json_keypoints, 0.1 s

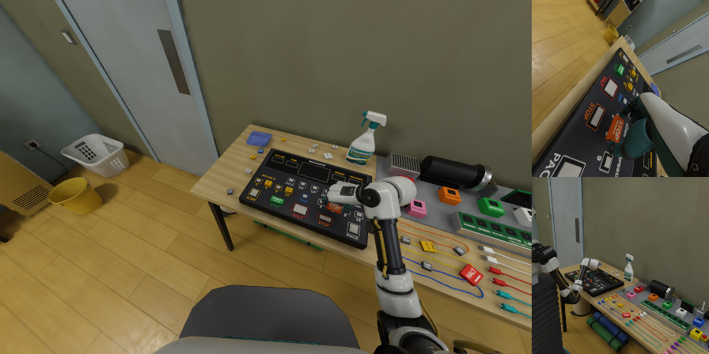R 438 -221 98, 23 -11 -97, 42 91 0, 30, tips 15 14 124, 15 74 126, 7 45 63, -10 43 56, -22 42 51. Base. Camera 75 0 649, 67 4 -75, 5 -100 0
{"arm": {"points": [410.8, -208.2, 213.9, 427.6, -244.1, 97.8, 448.8, -198.4, 97.7], "thumb": [14.8, 13.9, 124.3], "index": [14.6, 73.8, 125.5], "middle": [6.8, 44.9, 62.7], "ring": [-10.4, 42.8, 56.1], "little": [-22.1, 42.2, 51.0]}, "base": [0.0, 0.0, 0.000]}

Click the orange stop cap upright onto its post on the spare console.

{"arm": {"points": [389.2, -189.9, 207.5, 411.8, -217.5, 91.6, 424.8, -184.6, 91.7], "thumb": [15.2, 26.7, 122.6], "index": [16.1, 61.4, 123.4], "middle": [6.8, 45.0, 62.6], "ring": [-10.6, 43.1, 56.1], "little": [-21.7, 42.3, 50.9]}, "base": [0.1, 0.1, 0.000]}
